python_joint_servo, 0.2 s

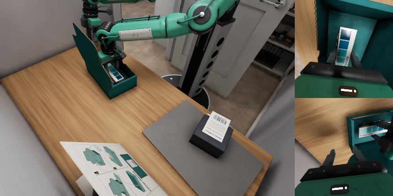R joints 17 2 -8 84 11 -88 5, 615 -187 130, 20 14 -97, -7 99 13, 60. L joints 41 -2 -63 49 36 -76 -42, 598 -27 48, 0 0 -100, 100 4 0, 44. Torso joints 901. Base. Camera 849 575 642, -40 -48 -78, -81 58 6
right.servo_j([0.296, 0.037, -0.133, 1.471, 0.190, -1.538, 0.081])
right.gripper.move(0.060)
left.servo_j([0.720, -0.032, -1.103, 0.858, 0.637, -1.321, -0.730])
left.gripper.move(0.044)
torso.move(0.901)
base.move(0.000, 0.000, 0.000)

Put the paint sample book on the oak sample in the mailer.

left.servo_j([0.719, -0.032, -1.104, 0.859, 0.636, -1.322, -0.729])
left.gripper.move(0.061)
